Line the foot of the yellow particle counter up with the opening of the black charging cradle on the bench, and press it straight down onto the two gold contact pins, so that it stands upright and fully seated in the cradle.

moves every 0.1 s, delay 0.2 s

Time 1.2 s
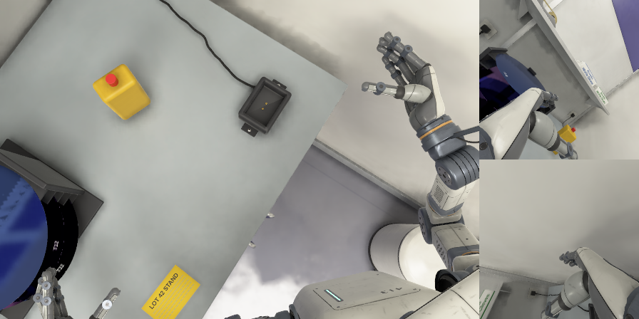C581 R563668315412497547545529585096t515488623i521606624m504606625r487607622l472604602e612723246 L434685219528494596595512473096t515512623i521394624m504394625r487393622l472396602e497727185

hold
Lt500501499i500498499
Lt500508497i500491496m500495498r500498499
Lt499515492i500484491m500490494r500492495l499495497
Lt501520487i500479485m500481487r500485490l499489492
Lt501517487i500483488m500482486r500483488l498483485
Lt500510491i500490490
Li500495494m500494494r500492494
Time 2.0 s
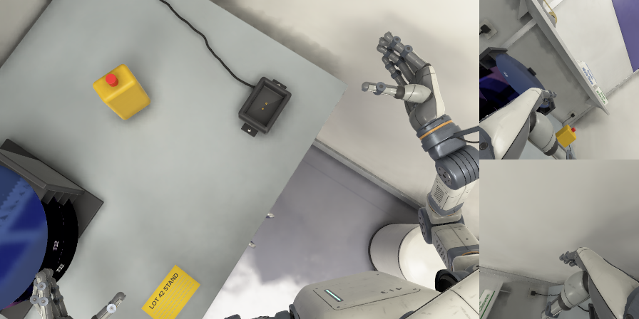C581 R563668315412497547545529585096t515488623i521606624m504606625r487607622l472604602e612723246 L434685219528494596595512473096t515526616i521380618m504383619r487385617l471391599e497727185

Lt499501498i500498497m500497498r500494495l500496495
Lt500500499l499496495
L500499505499499500500
L499497512498497499500
L498494524496494498500
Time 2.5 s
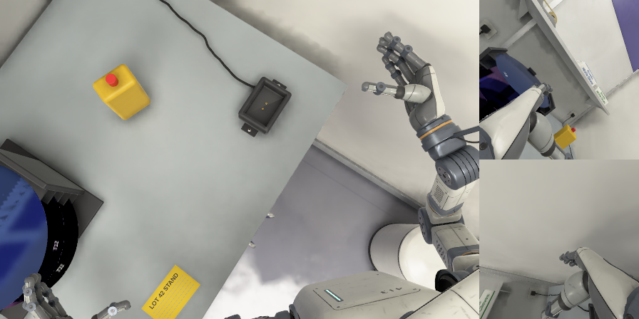C581 R563668315412497547545529585096t515488623i521606624m504606625r487607622l472604602e612723246 L434685219528494596595512473096t515536607i521370607m504370608r487370605l470378587e497727185

L496491538493491497500
L496488547491489497500
L497487551490488497500l500498498e493501518
L498486552490488497500e486500524
L499485553490487496500e480497528
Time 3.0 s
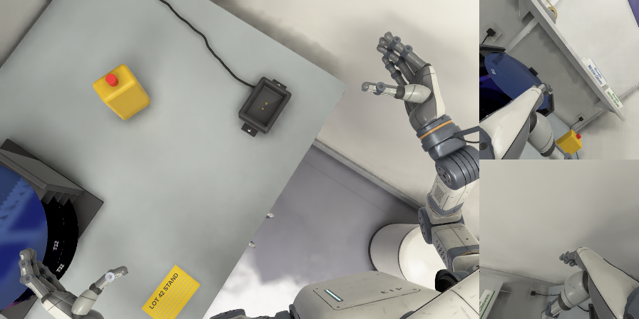C581 R563668315412497547545529585096t515488623i521606624m504606625r487607622l472604602e612723246 L432681236516503599599506484096t515536606i521370607m504369608r487369604l470377585e498728190

L500486552491487496500e477494533
L501486551491487497500e475490539
L503487552490487497500
L506490552490487497500
L509494553490487497500
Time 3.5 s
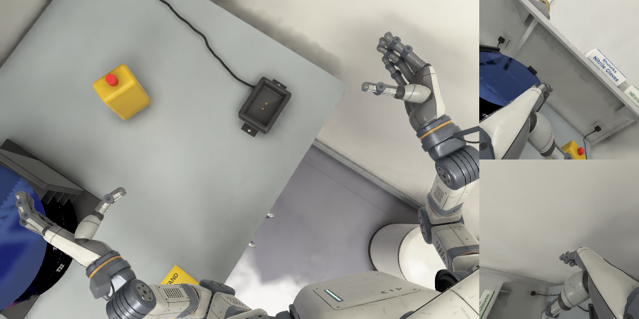C581 R563668315412497547545529585096t515488623i521606624m504606625r487607622l472604602e612723246 L431675262495519598600499505096t515536606i521370607m504369608r487369604l469375583e487726207

L511499553490487497500
L513507551490488497500e503482539
L515517547490488497500e510486531
L517527540490488497500e514492522
L518537531490488497500t500499501i500501501m500502501r500501501l500501501e509496511
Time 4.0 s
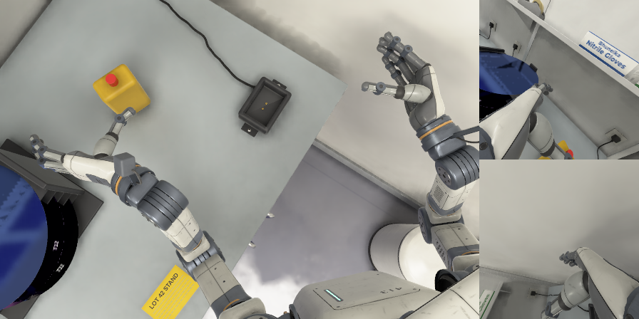C581 R563668315412497547545529585096t515488623i521606624m504606625r487607622l472604602e612723246 L436673293472539588595496532096t515536606i521370607m504369608r487369604l469375583e483716231

L516544520490488497500t500495505i500505505m500505505r500505505l501504505e509501504
L514546510491489497500e514505501
L511538504493491497500t500496504i500505504m500505504r500506505e514505500
L508527501495494498500t500497502i500503502r500503502l501502503e509504500
L504515499497497498500t500499501i500504502r500502501
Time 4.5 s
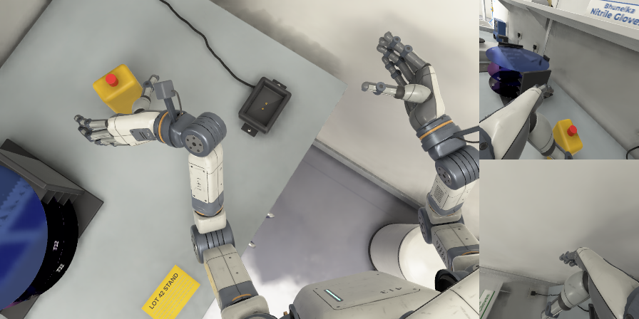C581 R563668315412497547545529585096t515488623i521606624m504606625r487607622l472604602e612723246 L444694307456556571585499553096t515533610i521374611m504373612r487373608l470378587e490715237

Lt500491505i500508504m500504502
Lt500499501i500501500m500501500
Lt500494503i500503501m500503501
Lt500504498i500497499m500500501r500501501l500501501
L496505505t500498502i500501502m500503504r500505504l501505505
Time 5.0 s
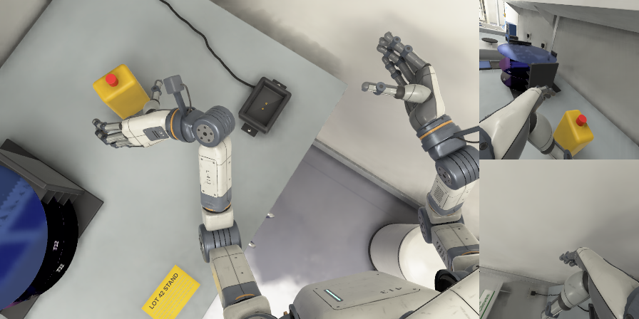C581 R563668315412497547545529585096t515488623i521606624m504606625r487607622l472604602e612723246 L446702306453560565581500558096t515526615i521382615m504378615r487376610l471382591e492716237

L490512513t500497502m500503503
L484519520t500496502i500504503m500505503r500505504l500504504
L480524524t500498501i500505503m500505503r500505503e486491504
L482522520t500498501i500505503e485490504
L488515513i500503502
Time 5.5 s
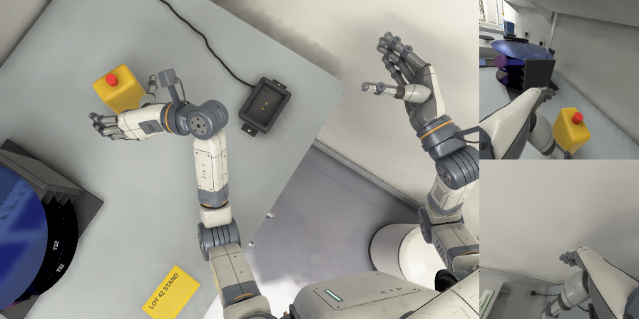C581 R563668315412497547545529585096t515488623i521606624m504606625r487607622l472604602e612723246 L442706312454560565581500558096t515523617i521382616m504382618r488381615l472387596e492715238

L494508508t500498501i500499500r500501501
Lt500493503i500504502m500503501
Lt500501500i500501500m500500501
Lt500495502i500504502m500502501r500503501l500502501
Lt500486504i500507503m500504501r500506503l500505503
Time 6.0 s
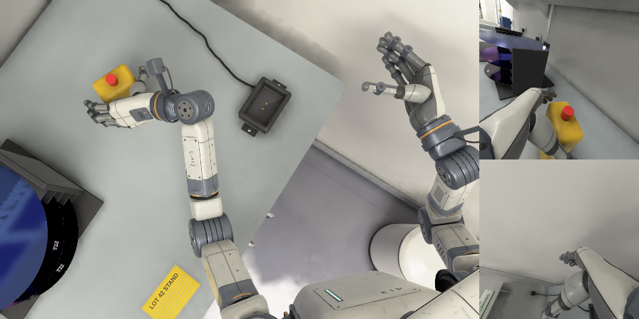C581 R563668315412497547545529585096t515488623i521606624m504606625r487607622l472604602e612723246 L436713319453560565581500558096t515519619i521386619m504386621r488385617l472389598e488711240

Lt500490505i500509505m500512504r500512504l500514508
Lt500496503i500508504r500511503
Lt500510496i500508502m500509502r500509502l500511505
Li500497499m500513501r500514501l500511502
Lt500505497m500512500r500513500l500506501
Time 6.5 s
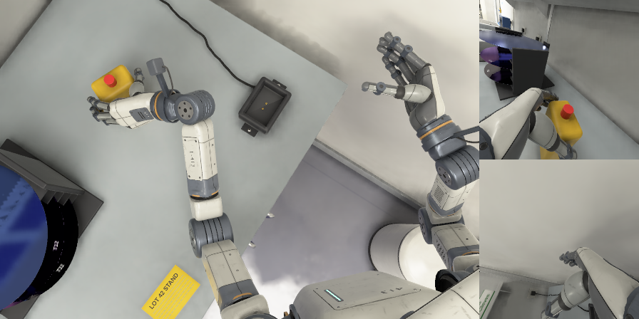C581 R563668315412497547545529585096t515488623i521606624m504606625r487607622l472604602e612723246 L437713319454560565581500558096t515510623i521395624m504394624r488394621l473402606e488711240

Lm500512500r500511500l500504500
Lt499497501i500512503m500501500r500501500l499491498
Lt500484505i500522504m500502500r500501500
Lt501469507i499528503m500506499r500501500
Lm500509499r500506500
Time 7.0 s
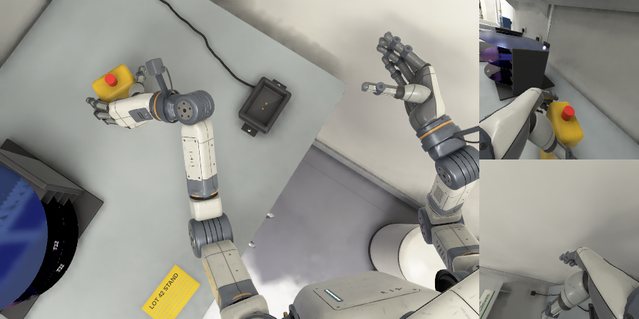C581 R563668315412497547545529585096t515488623i521606624m504606625r487607622l472604602e612723246 L436713318453560565581500558096t516521619i521396624m504408625r488408622l473412609e488711240

Lt502473505i499529496m500525497r500508500l501505502
Lt502464502i499532495m500526496r500509500l501516502
Lr500509500
Lt502460502i500528496m501522497
L500499501501500499500
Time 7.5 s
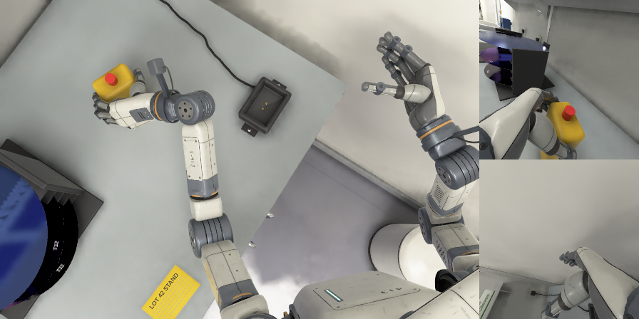C581 R563668315412497547545529585096t515488623i521606624m504606625r487607622l472604602e612723246 L436713318453560565581501558084t515510623i521411626m504411626r488410622l473413610e488711240

L500496500
L501492500t502464502i499529496m500523496r500508500
L502486500501502499500
L503480500501507500500
L504478499501514500500
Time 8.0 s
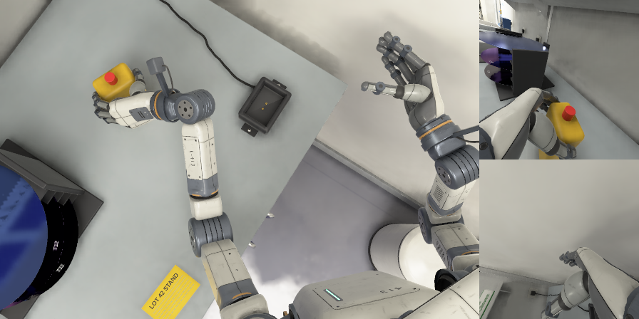C581 R562668316412497547545529585096t515488623i521606624m504606625r487607622l472604602e612723246 L437712319454560565581500558081t515507623i521411626m503411626r487410622l473422609e488711240

L507479497501518500500
L510480498501518500500
L512483499500518500500e488503487
L513485499500519500500
L515488499500518500500t500465502r501508500
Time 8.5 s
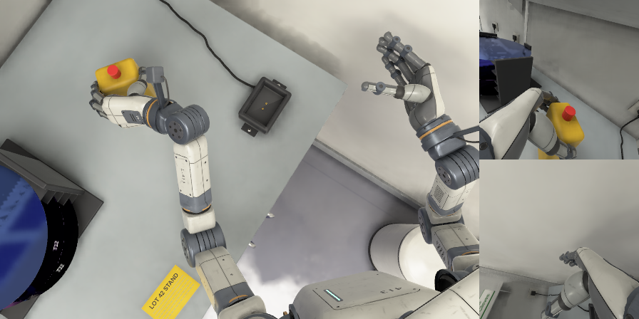C581 R563668316412497547545529585096t515488623i521606624m504606625r487607622l472604602e612723246 L441702319474560576594500533081t515507623i520411626m503411626r487411622l473422609e484713236

L516489499501518500500
L517491500501518500500
L517492500501518500500
L517494500501518500500
L517495499500518500500e489499488
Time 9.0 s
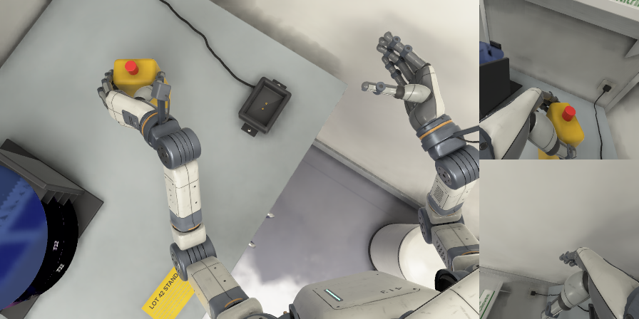C581 R563668316412497547545529585096t515488623i521606624m504606625r487607622l472604602e612723246 L451697319502560580600500498081t515507623i520411626m503411626r487411622l473422609e479715229

L518496500500519500500e488498489
L518496500501518500500
L518497500501518500500t500466502
L518497501500518500500
L517498501500518500500
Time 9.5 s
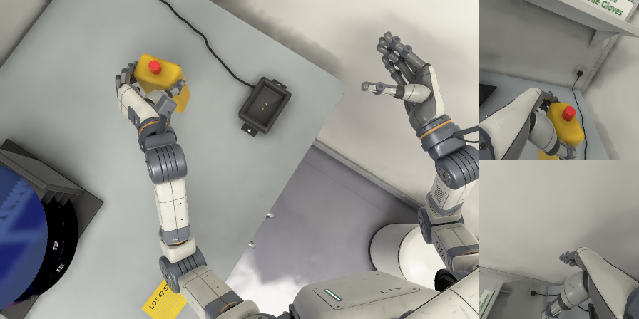C581 R563668316412497547545529585096t515488623i521606624m504606625r487607622l472604602e612723246 L461696319527559576594500467081t515507623i520411626m503411626r487411622l473422609e474714223

L517498501500518499500
L518498501500519499500
L518498501501518500500
L518498501501518500500
L519498501500518500500t500467502i500529496
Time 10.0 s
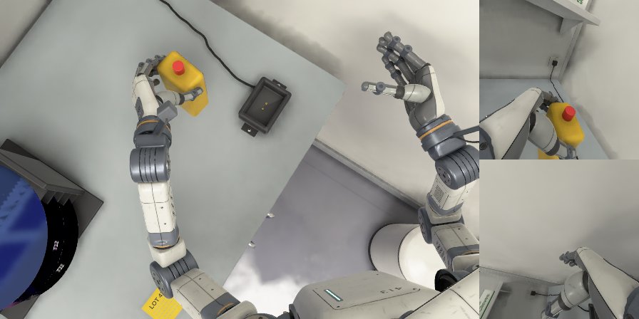C581 R563668316412497547545529585096t515488623i521606624m504606625r487607622l472604602e612723246 L472695319552559562577500436081t515507623i520411626m503411626r487411622l473422609e470712222

L519498502500518500500
L518498502500518500500
L519498502500519499500
L519498501500519499500
L519498502501518500500
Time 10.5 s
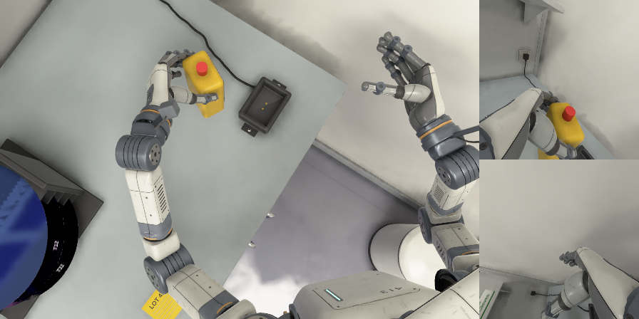C581 R563668316412497547545529585096t515488623i521606624m504606625r487607622l472604602e612723246 L484695319571559538547501412081t515507623i520411626m503411626r487411622l473422609e468709224

L520499502501518500500
L520499502500518500500
L520499502500518500500
L520498503500518500500
L520498503500518499500
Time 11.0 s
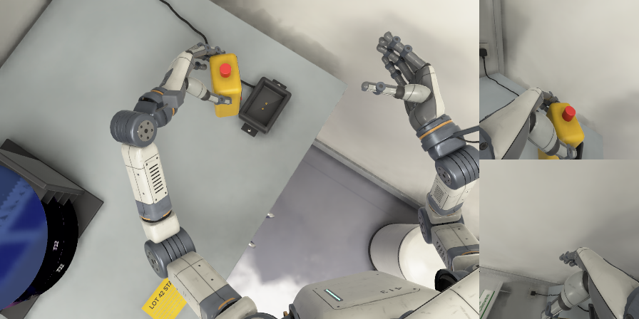C581 R563668316412497547545529585096t515488623i521606624m504606625r487607622l472604602e612723246 L495695319580559511513501401081t515507623i520411626m503411626r487411622l473422609e469705232

L520498502500518500500
L520499502500518500500
L520499502500518500500
L521500502500518500500
L521501503500518500500
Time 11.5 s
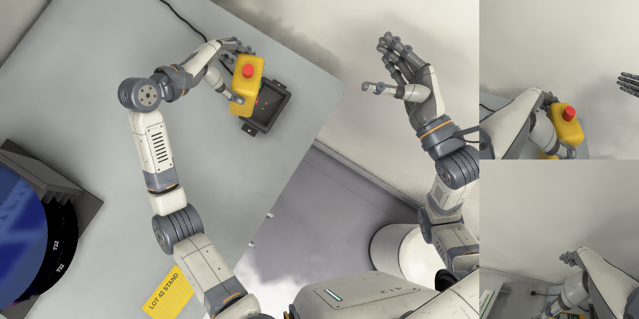C581 R563668316412497547545529585096t515488623i521606624m504606625r487607622l472604602e612723246 L505695320580559486482501402081t515507623i520411626m503411626r487411622l473422609e473698244

L519503503500517500500
L516505502500514500500
L512506501500510500500
L507505500500505500500
L503504500
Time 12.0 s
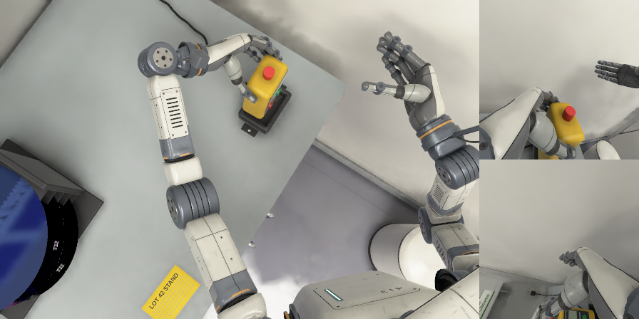C581 R563668316412497547545529585096t515488623i521606624m504606625r487607622l472604602e612723246 L516698320570558459449501414081t515507623i520411626m503411626r487411622l473422609e481687255

hold
hold
L500499499
L501502498501500499500
L502505498501499497500
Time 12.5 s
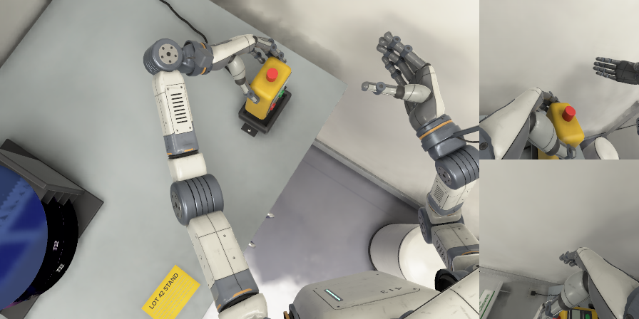C581 R563668316412497547545529585096t515488623i521606624m504606625r487607622l472604602e612723246 L518700320569559458447501415081t515507623i520411626m503411626r487411622l473422609e483685257

L501504499
L500500499500500499500
hold
hold
hold
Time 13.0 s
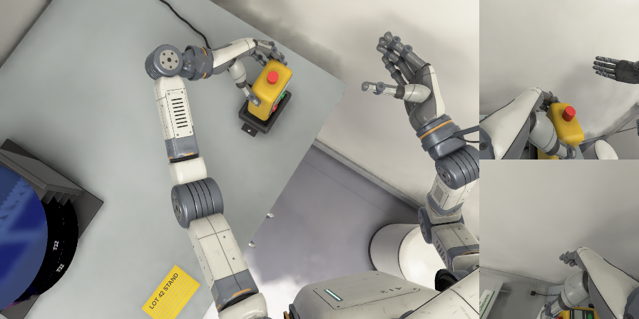C581 R563668316412497547545529585096t515488623i521606624m504606625r487607622l472604602e612723246 L518702319571557458447504415081t515507623i520411626m503411626r487411622l473422609e483688255

L500500500
L501501500
L501503500
L501504500
L500504500
L500504500
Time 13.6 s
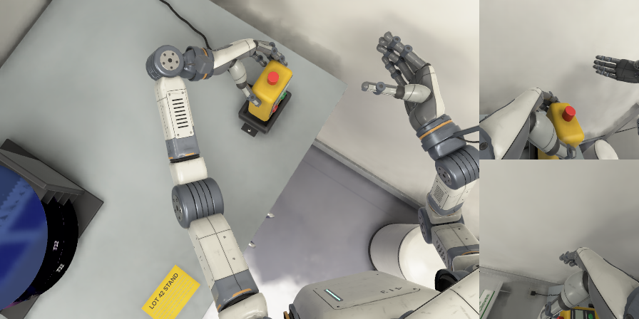C581 R563668316412497547545529585096t515488623i521606624m504606625r487607622l472604602e612723246 L519702319571557458447504415081t515507623i520411626m503411626r487411622l473422609e483689255

L500504500
L500504500
L500504500
L500504499
L500504499
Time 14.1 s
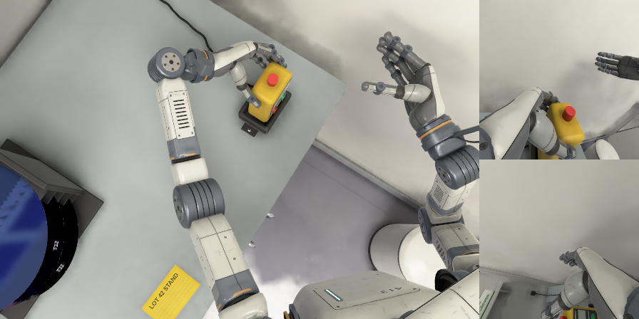C581 R563668316412497547545529585096t515488623i521606624m504606625r487607622l472604602e612723246 L519706319571557459447504415081t515507623i520411626m503411626r487411622l473422609e483689255

L499504500
L499504500
L500504500
L500504500
L500505500
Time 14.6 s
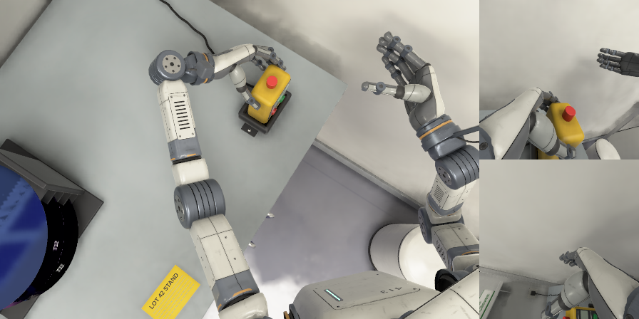C581 R563668316412497547545529585096t515488623i521606624m504606625r487607622l472604602e612723246 L519709319571557458447504415081t515507623i520411626m503411626r487411622l473422609e484690255

L500506500
L500499500
hold
hold
L500499499
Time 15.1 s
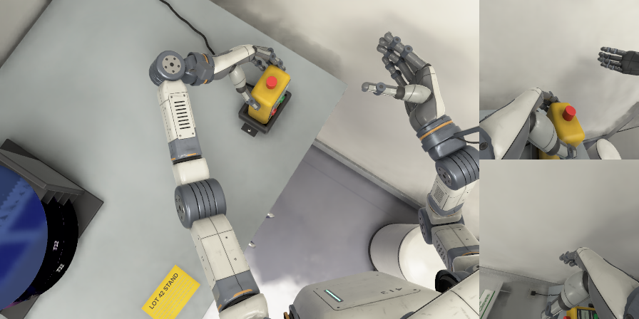C581 R563668315412497547545529585096t515488623i521606624m504606625r487607622l472604602e612723246 L518710319571557459447504415081t516507623i521411626m503411626r487411622l473422609e484689255

hold
hold
L500500500t499473502i499523498m501517497r501506500
L501500499t500490502i500509500m501507500r500502500
Lt500501500i500499500m500499500r500499500l500499500
Lt500503500i500497500m500497500r500497500l500497500
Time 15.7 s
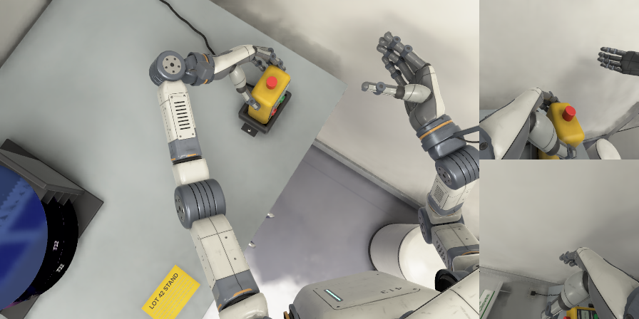C581 R563668315412497547545529585096t515488623i521606624m504606625r487607622l472604602e612723246 L518710319571557459447504415081t515507623i520411626m503411626r487411622l473422609e484690255

Lt499505500i500496501m500496500r500496500l500495500
Lt499510497i500489500m500481498r500481498l500480495
Lt500513493i501479494m501480496r500480497l500477492
Lt499509493i501480492m501486496r500486497l499479491
Lt500506495i500491496l499488494
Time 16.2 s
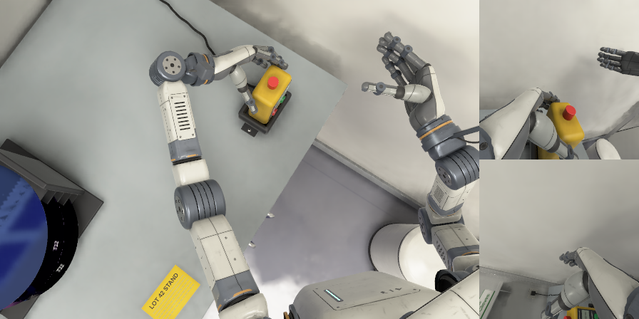C581 R563668315412497547545529585096t515488623i521606624m504606625r487607622l472604602e612723246 L519709319571557458447504415096t515516622i521402626m503402626r487402622l473413609e484690255

Lt502498501i500501500
Lt500493505
Lt497492504i500503501
Lt499495502
hold
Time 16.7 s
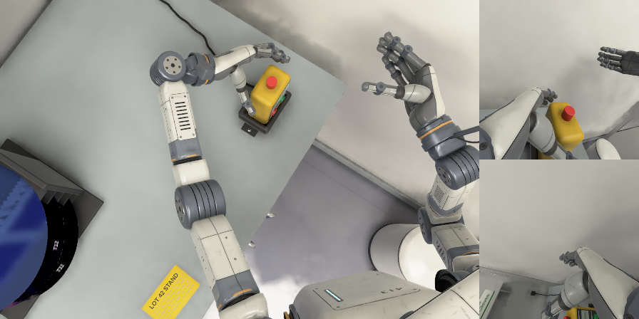C581 R563668315412497547545529585096t515488623i521606624m504606625r487607622l472604602e612723246 L519710319571557458447504415096t516521619i521388621m504388622r487388619l472391599e484690255

Lt501504498i500494497m500495497r501495496l500495496
L499495501t499509495i500491494m500492494r501492494l500492494
L499488501t500509496r500492495l500493494
L498477501t498505497m500496497
L497468501t501502498
L497462502
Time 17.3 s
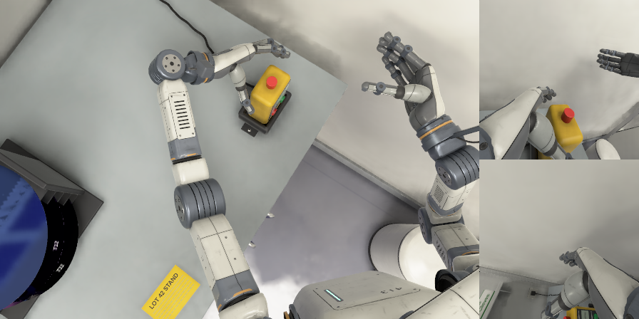C581 R563668315412497547545529585096t515488623i521606624m504606625r487607622l472604602e612723246 L519707319571557459447504415096t514525616i521382616m504381617r488381614l472385594e484689255

L497460502
L497460502
L497464502
L498472501
L499483500
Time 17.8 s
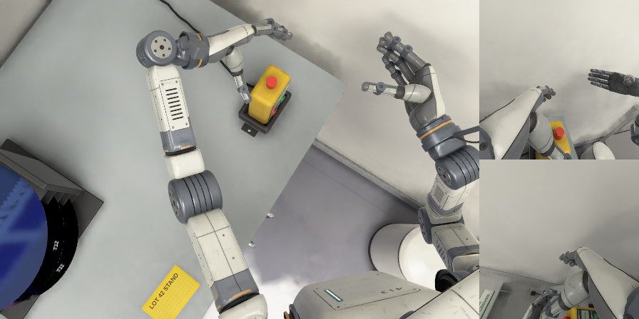C581 R563668315412497547545529585096t515488623i521606624m504606625r487607622l472604602e612723246 L517689320571557459447504415096t515526615i521380615m504380617r487379613l472383593e482680258

L500491501
L500497501
hold
hold
hold
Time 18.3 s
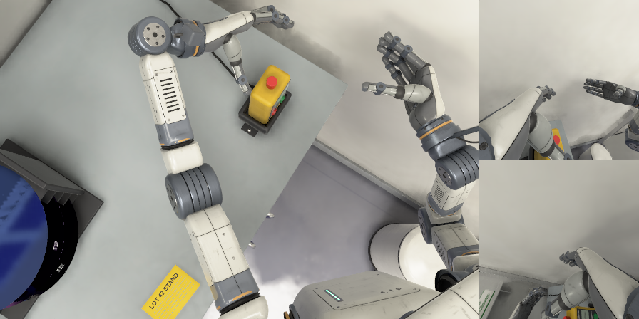C581 R563668315412497547545529585096t515488623i521606624m504606625r487607622l472604602e612723246 L516678321571557458447504415096t515526615i521380615m504380617r487379613l472383593e482674260

hold
hold
hold
hold
hold
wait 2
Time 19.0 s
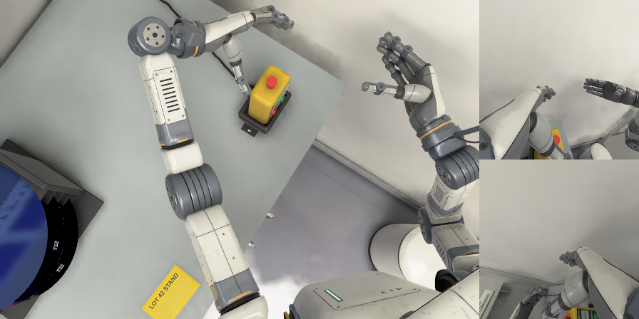C581 R563668315412497547545529585096t515488623i521606624m504606625r487607622l472604602e612723246 L516679321571557458447504415096t515526615i521380615m504380617r487379613l472383593e482674260

hold
hold
hold
hold
hold
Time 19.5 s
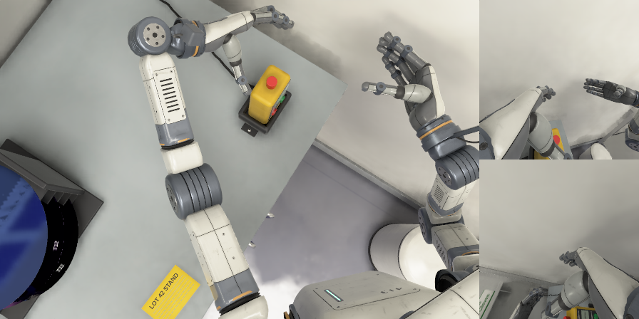C581 R563668315412497547545529585096t515488623i521606624m504606625r487607622l472604602e612723246 L516679321571557458447504415096t515526615i521380615m504380617r487379613l472383593e482674260

done
